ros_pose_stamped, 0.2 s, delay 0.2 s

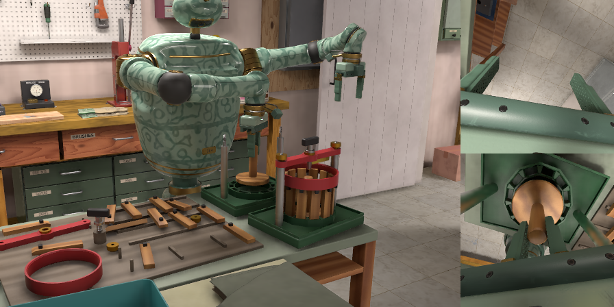R 384 2 161, 1 -1 -100, 41 -91 1, 25. L 407 434 301, 0 0 -100, 0 100 0, 110. Base. Camera 1511 -1031 570, -74 62 -26, 64 77 1
right_pose: {position: {x: 0.3837, y: 0.0016, z: 0.1606}, orientation: {x: 0.978, y: 0.211, z: 0.003, w: 0.004}}
right_gripper: {position: 0.0254}
left_pose: {position: {x: 0.4067, y: 0.4336, z: 0.3013}, orientation: {x: 0.000, y: -1.000, z: 0.001, w: 0.002}}
left_gripper: {position: 0.1100}
base: {forward: 0.0000, left: 0.0000, turn_left: 0.000}

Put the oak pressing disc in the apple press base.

right_pose: {position: {x: 0.3839, y: 0.0004, z: 0.1548}, orientation: {x: 0.978, y: 0.211, z: -0.001, w: -0.001}}
right_gripper: {position: 0.0012}
left_pose: {position: {x: 0.4065, y: 0.4334, z: 0.3015}, orientation: {x: 0.000, y: -1.000, z: 0.001, w: 0.002}}
base: {forward: 0.0000, left: -0.0001, turn_left: 0.000}
